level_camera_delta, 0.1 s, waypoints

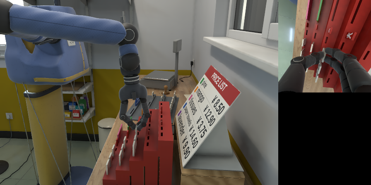R -13 411 862, 9 100 -4, 99 -9 12, 0, tips 0 -12 175, 15 10 177, -15 7 178. Base. Camera 586, 0 30 95, 100 1 0

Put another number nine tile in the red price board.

R501501500t500516493i500484492m500486494 B500500501
